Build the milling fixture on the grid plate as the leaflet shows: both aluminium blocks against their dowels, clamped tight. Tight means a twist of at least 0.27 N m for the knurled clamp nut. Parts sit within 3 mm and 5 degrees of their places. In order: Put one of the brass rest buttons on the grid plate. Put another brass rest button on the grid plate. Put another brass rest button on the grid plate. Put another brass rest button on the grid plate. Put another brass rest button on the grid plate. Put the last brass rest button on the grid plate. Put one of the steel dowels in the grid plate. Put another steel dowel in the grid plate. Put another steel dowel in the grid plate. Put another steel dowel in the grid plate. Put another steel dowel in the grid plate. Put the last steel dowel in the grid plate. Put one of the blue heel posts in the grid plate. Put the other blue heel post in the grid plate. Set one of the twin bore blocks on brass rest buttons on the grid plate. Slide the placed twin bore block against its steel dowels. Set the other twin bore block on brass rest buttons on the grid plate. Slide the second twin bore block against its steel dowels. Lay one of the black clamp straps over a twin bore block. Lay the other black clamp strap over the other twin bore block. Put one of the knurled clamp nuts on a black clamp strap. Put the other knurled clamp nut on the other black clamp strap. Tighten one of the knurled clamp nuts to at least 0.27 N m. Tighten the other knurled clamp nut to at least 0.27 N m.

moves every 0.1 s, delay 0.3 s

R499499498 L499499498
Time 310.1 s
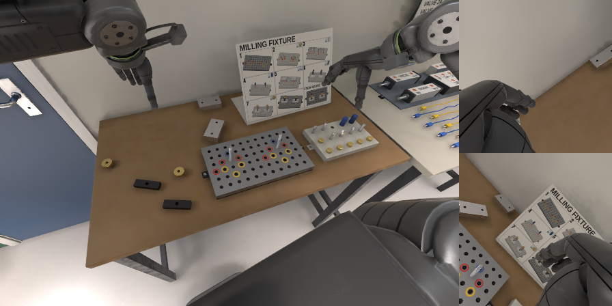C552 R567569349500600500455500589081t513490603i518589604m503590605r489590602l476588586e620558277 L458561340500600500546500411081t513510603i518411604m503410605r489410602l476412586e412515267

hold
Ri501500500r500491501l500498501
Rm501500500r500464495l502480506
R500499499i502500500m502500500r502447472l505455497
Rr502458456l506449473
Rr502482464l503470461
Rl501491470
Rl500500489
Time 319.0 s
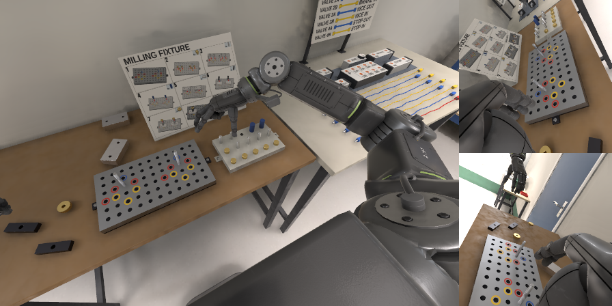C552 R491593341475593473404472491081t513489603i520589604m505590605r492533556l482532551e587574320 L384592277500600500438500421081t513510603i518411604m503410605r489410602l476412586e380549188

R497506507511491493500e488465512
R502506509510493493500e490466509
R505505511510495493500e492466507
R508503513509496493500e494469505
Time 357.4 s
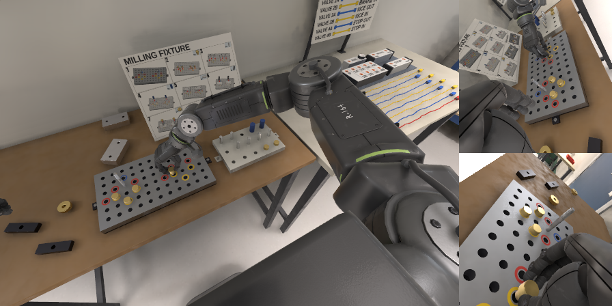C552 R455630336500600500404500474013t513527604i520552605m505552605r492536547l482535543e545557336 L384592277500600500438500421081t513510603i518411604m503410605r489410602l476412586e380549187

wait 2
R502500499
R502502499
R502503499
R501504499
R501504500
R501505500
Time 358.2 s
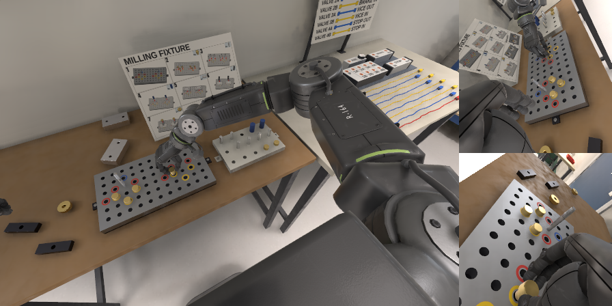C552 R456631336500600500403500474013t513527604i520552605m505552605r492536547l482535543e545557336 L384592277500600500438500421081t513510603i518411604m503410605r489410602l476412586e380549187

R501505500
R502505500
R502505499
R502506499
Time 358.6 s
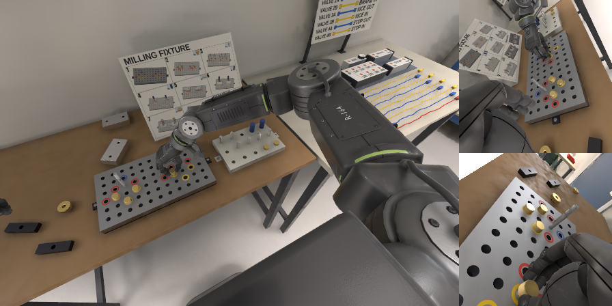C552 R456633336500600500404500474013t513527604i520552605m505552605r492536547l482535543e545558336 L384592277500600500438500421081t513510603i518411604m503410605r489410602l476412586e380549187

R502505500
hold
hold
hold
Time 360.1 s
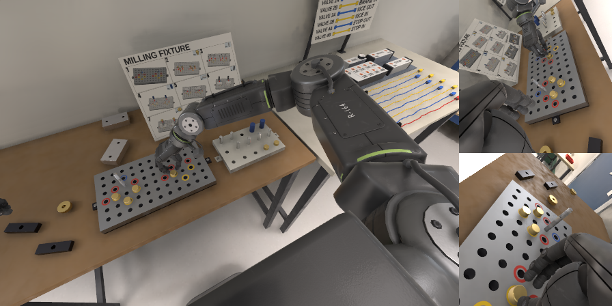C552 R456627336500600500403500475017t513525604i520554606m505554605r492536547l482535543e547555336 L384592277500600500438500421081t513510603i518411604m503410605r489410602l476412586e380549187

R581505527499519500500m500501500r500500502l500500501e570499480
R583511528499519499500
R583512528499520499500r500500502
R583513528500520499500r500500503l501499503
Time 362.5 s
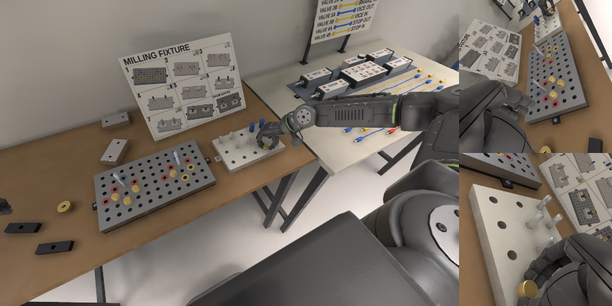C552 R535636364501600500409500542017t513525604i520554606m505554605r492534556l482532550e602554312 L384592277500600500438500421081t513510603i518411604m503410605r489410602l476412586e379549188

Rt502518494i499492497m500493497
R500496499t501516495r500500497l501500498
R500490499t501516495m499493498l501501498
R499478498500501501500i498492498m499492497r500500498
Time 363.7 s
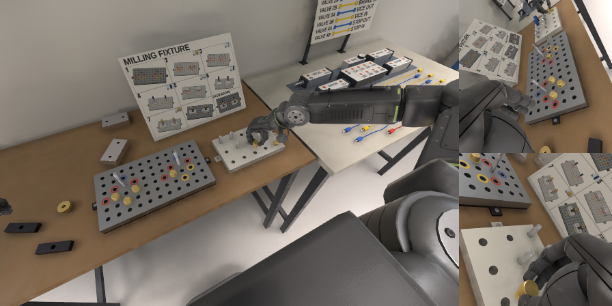C552 R524625360501600500414501551012t513527604i520552605m505552605r492534549l482533544e602551313 L383592277500600500438500421081t513510603i518411604m503410605r489410602l476412586e379549188

R426495465501517502500
R426496465500517501500e423511535
R426497465500517501500i499491497r500501499l500501500e415513529
R430502467500517501500e413515521
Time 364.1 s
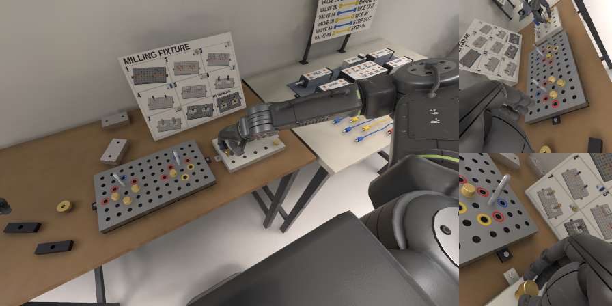C552 R497623347501600500426501567012t513527604i520552605m505552605r491535548l482534543e588551324 L384592277500600500438500421081t513510603i518411604m503410605r489410602l476412586e379549188

R439508470501515501500e421518512
R458518478500511501500e443519505
R477523487
R492519494
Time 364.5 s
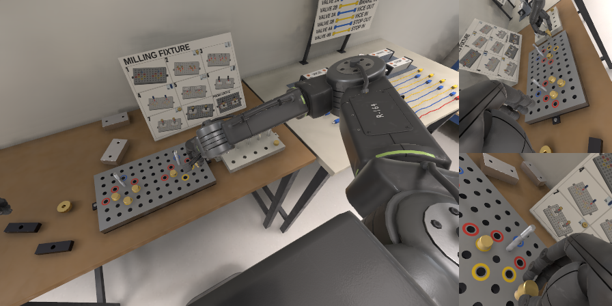C552 R474623337501600500440501580012t513527604i520552605m505552605r491535547l482535543e562556335 L384592277500600500438500421081t513510603i518411604m503410605r489410602l476412586e380549187

R499511498
hold
hold
hold
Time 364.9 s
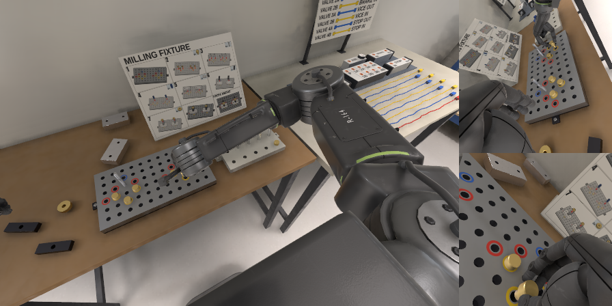C552 R466629332500600499446501584012t513527604i520552605m505552605r491535547l482535543e548561336 L384592277500600500439500421081t513510603i518411604m503410605r489410602l476412586e380549187

hold
hold
hold
R502500500
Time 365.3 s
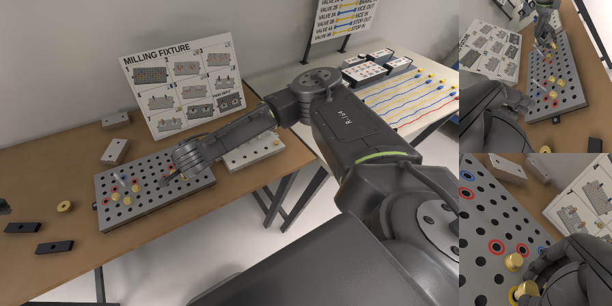C552 R465630332500600500446500584012t513527604i520552605m505552605r491535547l482535543e547562336 L384592277500600500438500421081t513510603i518411604m503410605r489410602l476412586e380549187

R502501500
R502502500
R501503500
R501504500
R501504499
R501505499
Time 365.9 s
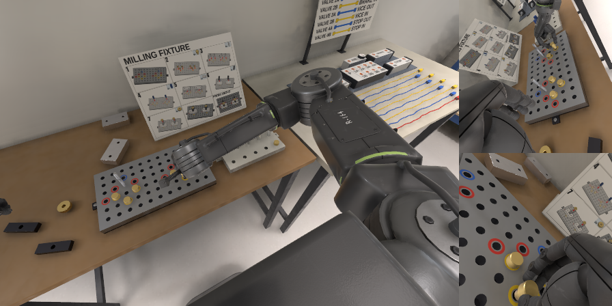C552 R466630333500600500446500584012t513527604i520552605m505552605r491535547l482535543e547562336 L384592277500600500438500421081t513510603i518411604m503410605r489410602l476412586e380549187

R501505499
R501506499
R502506500
R502506500
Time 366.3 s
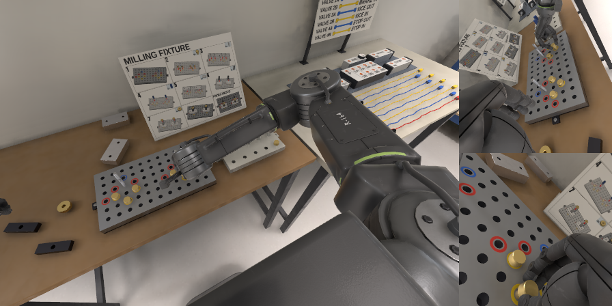C552 R466632333500600499446501584012t513527604i520552605m505552605r491535547l482535543e547563335 L384592277500600500438500421081t513510603i518411604m503410605r489410602l476412586e380549187

R502505500
hold
hold
hold
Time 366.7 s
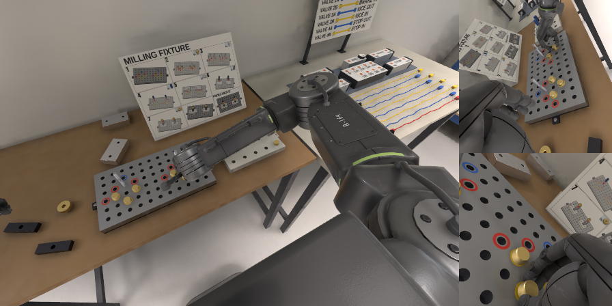C552 R466634333500600499446500584012t513527604i520552605m505552605r491535547l482535543e547564335 L384592277500600500438500421081t513510603i518411604m503410605r489410602l476412586e380549187

Rt500508498i499496499m500496499
R501499499t500499500i500499500m500499500
Ri500501500m500501500
R502497499t500499500i500502500m500502500
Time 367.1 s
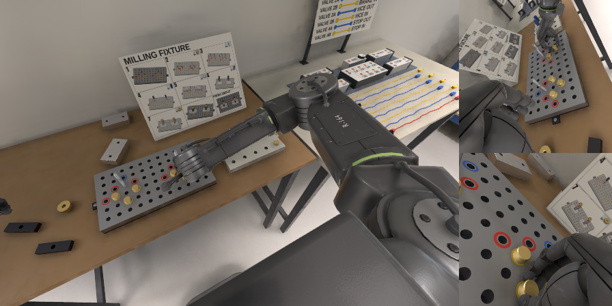C552 R466635333500600500446500584012t513527604i520552605m505552605r491535547l482535543e547565335 L384592277500600500438500421081t513510603i518411604m503410605r489410602l476412586e380549188

R502485500t500499500i500503500m500503500
R507473502t500498500i500503500m500503500
R523469510501496500500t500497500i500503500m500503500e529476502
R543473519501492500500t500498500r500498502l500500502e554473498
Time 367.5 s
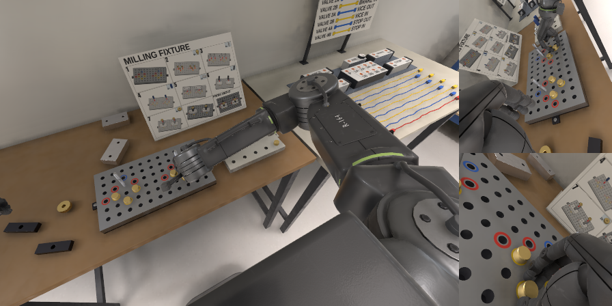C552 R466634332500600500446500584017t513525604i520554606m505554605r491535547l482535543e547565335 L384592277500600500438500421081t513510603i518411604m503410605r489410602l476412586e380549187

R561483527500489500500t500496500i500504500m500504500r500499505l500499503e572477490
R571491532500488500500r500500504l501497504e582482481
R575497533500488500500t500497500r500500503l501498504e582486473
R576499534500488500500i499501500l500500503e577486467
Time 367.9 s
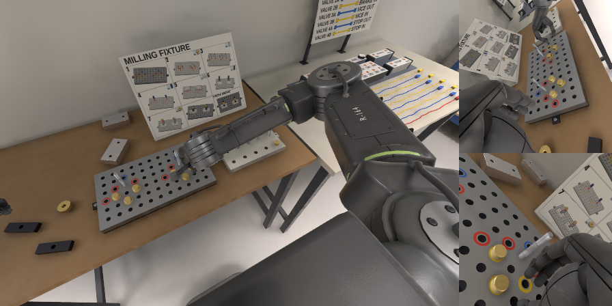C552 R474626336500600500442500582023t512522604i521557606m505557605r492534548l482535544e555559336 L384592277500600500438500421081t513510603i518411604m503410605r489410602l476412586e380549188

R576500534500488500500m501500500r500500502l500500502
R576499534500488500500
R576500534500488500500r500500502l500500501
R576500534500487500500
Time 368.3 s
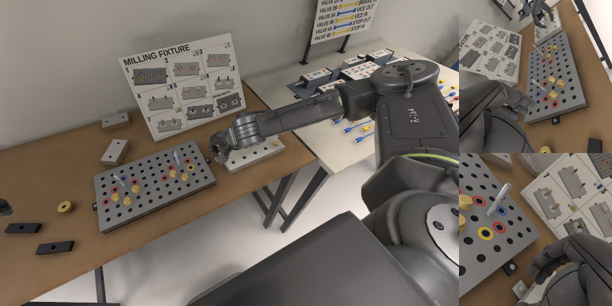C552 R496625347500600500431500573029t512519604i520560606m505560605r492534552l482533548e580554328 L384593277500600500438500421081t513510603i518411604m503410605r489410602l476412586e379549187

R575499534500487500500
R574501534501487500500r500500501
R567509531501488500500
R557519526501490500500
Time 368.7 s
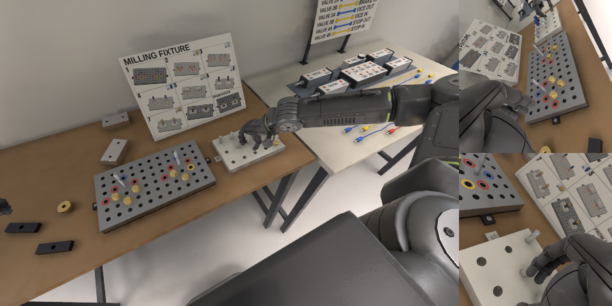C552 R521625358500600500422500563029t512519604i520560606m506560605r492534555l482533550e599551315 L384592277500600500438500421081t513510603i518411604m503410605r489410602l476412586e379549188

R537527517500493500500
R520530509
R507523502
hold
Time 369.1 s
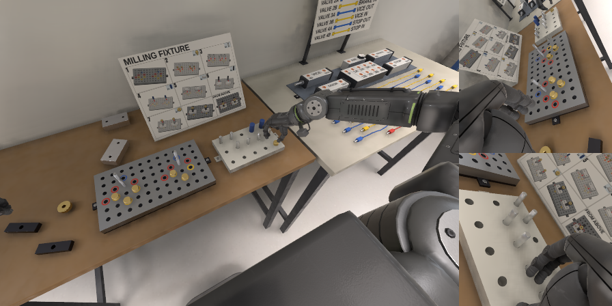C552 R541629368500600500415500552029t512519604i520560606m506560605r492534555l482533550e606552308 L383592277500600500438500421081t513510603i518411604m503410605r489410602l476412586e379549188

hold
hold
hold
hold
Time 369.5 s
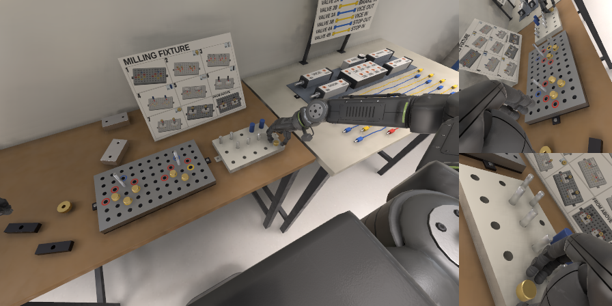C552 R545636370500600500414500550029t512519604i520560606m506560605r492534555l482533550e605554309 L384592277500600500438500421081t513510603i518411604m503410605r489410602l476412586e379549187

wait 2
R499499499
hold
R499499499
R499499499
hold
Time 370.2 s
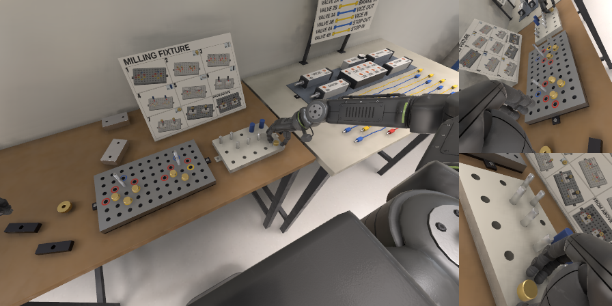C552 R545636370500600500414500550029t512519604i520560606m506560605r492534555l482533550e605554309 L383592277500600500438500421081t513510603i518411604m503410605r489410602l476412586e379549188

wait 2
R501500499t500504500i500495500m500495500
R501501499t500507500i500494500m500492500
Rt500509500i500494500m500495500
Rt500504500i500494500m500494500
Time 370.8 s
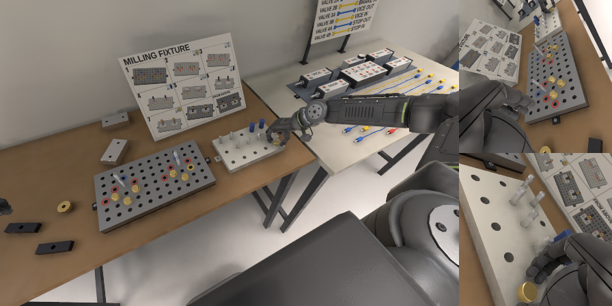C552 R544636370500600500414500550029t512519604i520560606m506560605r492534555l482533550e605554310 L383592277500600500438500421081t513510603i518411604m503410605r489410602l476412586e379549188

Rt500499500i500498500m500499500
Rt501505498i500497498m499496498r500500499
Rt502513496i499495498m499494497r500500497l501500498
R501499499t502517494i499493497m499492496
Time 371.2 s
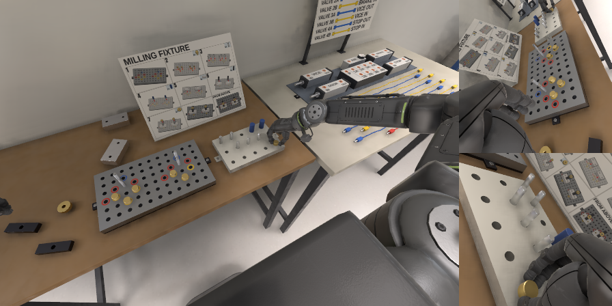C552 R544636370500600500414500550016t512525605i520553606m506553606r492534555l482533550e604554310 L383592277500600500438500421081t513510603i518411604m503410605r489410602l476412586e379549188

R501495499m500493497l501500498
R500490499t501515495i499492498m500492497r500500498l501500498
R498478499r500500498
R492468496501502500500r500500498l500500498
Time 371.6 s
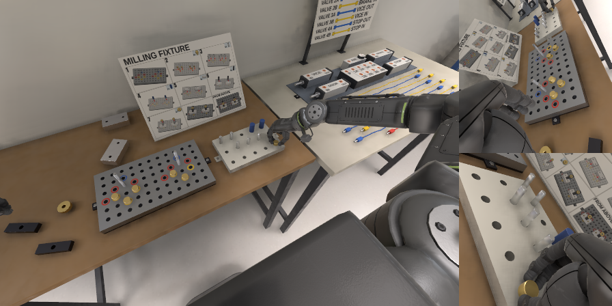C552 R544636369500600500414500550013t513527604i520552605m505552605r492534553l482533548e604554310 L383592277500600500438500421081t513510603i518411604m503410605r489410602l476412586e379549188

R473468490500505500500r500500498l500500498
R452474482500508500500
R434484476500511500500t500515495r500500498l500501498
R424491473500512500500
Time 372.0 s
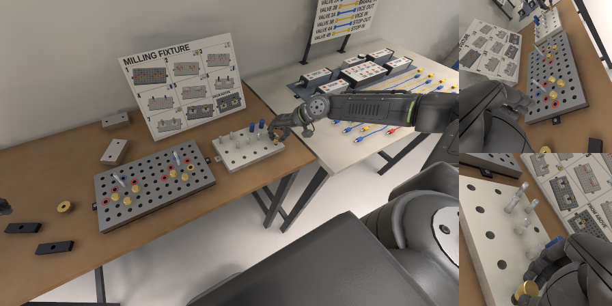C552 R543629369500600500414500551013t513527604i520552605m505552605r492534551l483533546e606553308 L383592277500600500438500421081t513510603i518411604m503410605r489410602l476412586e379549187

R420494471500513501500e463497537
R419495471501513501500r500501499l500501499e453499540
R420496470501513501500e445502541
R420496471501513501500e436505541
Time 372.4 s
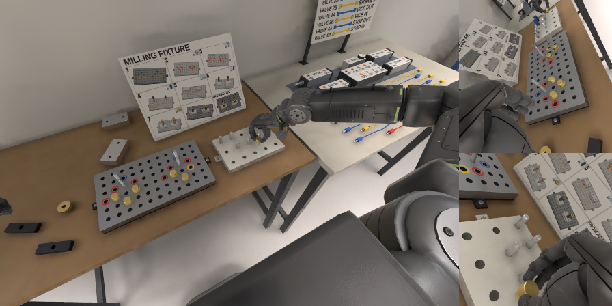C552 R523624362501600499420501561013t513527604i520552605m505552605r492534548l482534544e602552312 L383592277500600500438500421081t513510603i518411604m503410605r489410602l476412586e379549188

R419496471500513502500
R420497471500513502500r499501499
R424501472500513501500
R432507474500512501500e423516518
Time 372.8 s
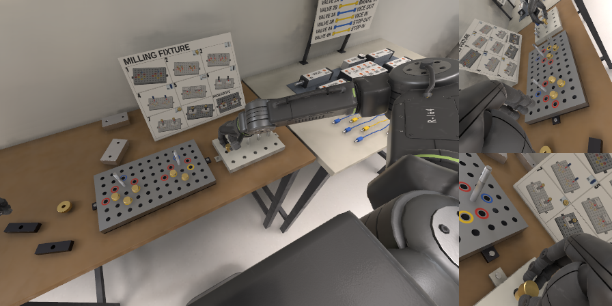C552 R497623353501600500430501571012t512527604i520552605m505552605r492535548l482535543e586552325 L384592277500600500439500421081t513510603i518411604m503410605r489410602l476412586e379549188

R452517481e442516510
R473523488501505501500
R490520495
R499512498
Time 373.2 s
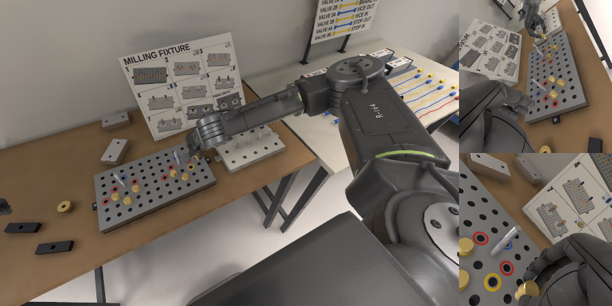C552 R473624344501600500440501580013t512527604i520552605m505552605r491535547l482535543e562556335 L384592277500600500439500421081t513510603i518411604m503410605r489410602l476412586e380549187

hold
hold
hold
hold
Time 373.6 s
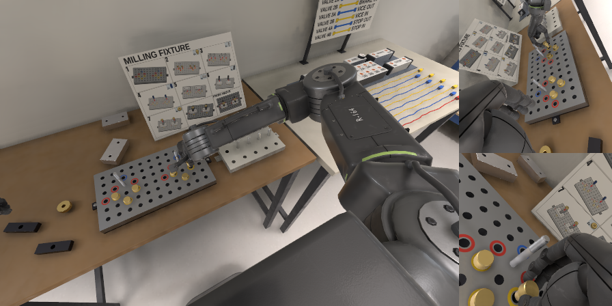C552 R468629343500600500443500582013t512527604i520552605m505552605r491535547l482535543e553560336 L384592277500600500439500421081t513510603i518411604m503410605r489410602l476412586e380549187

hold
hold
R502499500
R503499500
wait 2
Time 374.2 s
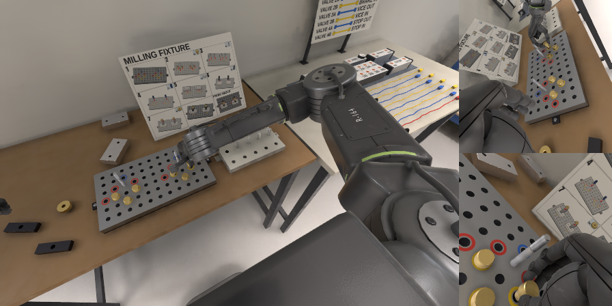C552 R468630343500600500443500582013t512527604i520552605m505552605r491535547l482535543e553560336 L384592277500600500438500421081t513510603i518411604m503410605r489410602l476412586e380549187

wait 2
R500500499
R500501499
R500502499
R500503500
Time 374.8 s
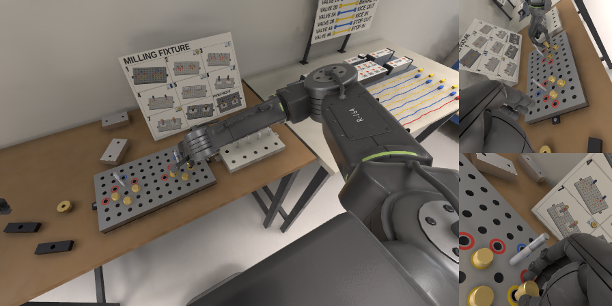C552 R469630343500600500443500582013t512527604i520552605m505552605r491535547l482535543e553560336 L384592277500600500438500421081t513510603i518411604m503410605r489410602l476412586e380549187

R501503500
R501504500
R501504499
R501505499
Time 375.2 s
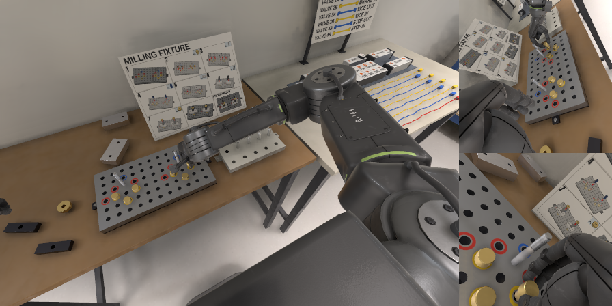C552 R468631343500600500443500582013t512527604i520552605m505552605r491535547l482535543e553560335 L384592277500600500438500421081t513510603i518411604m503410605r489410602l476412586e380549187

R501506499
R502506499
R502506499
R502506499
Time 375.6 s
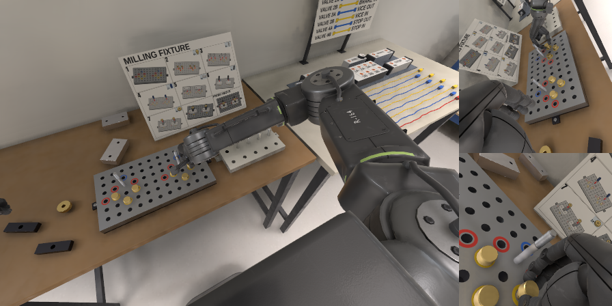C552 R468632343500600500443500582013t512527604i520552605m505552605r491535547l482535543e553561335 L384592277500600500438500421081t513510603i518411604m503410605r489410602l476412586e380549187

hold
hold
hold
Rt500511497i499494498m500493497
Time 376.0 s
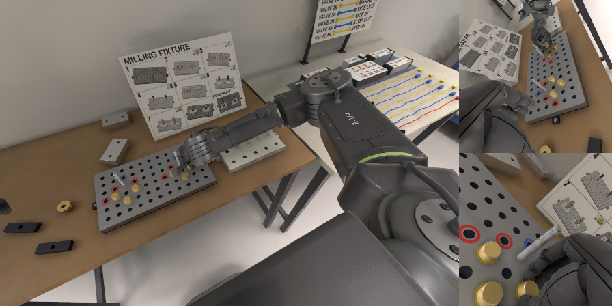C552 R469635343500600500443500582012t512527604i520552605m505552605r491535547l482535543e552563335 L384592277500600500438500421081t513510603i518411604m503410605r489410602l476412586e380549187

R501500500t500504499i500498499m500498499
Rt500499500i500501500m500501500
R501497500t500499500i500502500m500502500
R502484501500499500500t500499500i500502500m500502500
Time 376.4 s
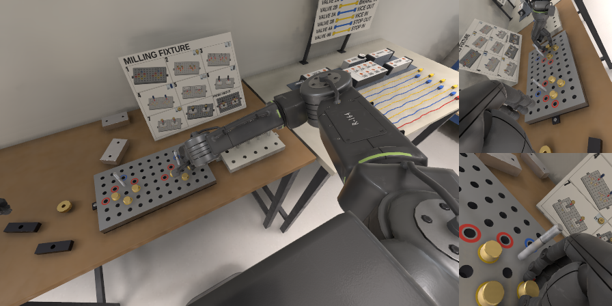C552 R469635343500600500443500582013t512526604i520551605m505552605r491535547l482535543e552563335 L384592277500600500438500421081t513510603i518411604m503410605r489410602l476412586e380549188

R506470505500497500500i500501500m500501500
R519465520500490500500t500499500i500501500m500501500e528471500
R535468537500483500500i500502500m500501500r500499502l500499502
R548476552500477500500m500501500r500499505l500498505
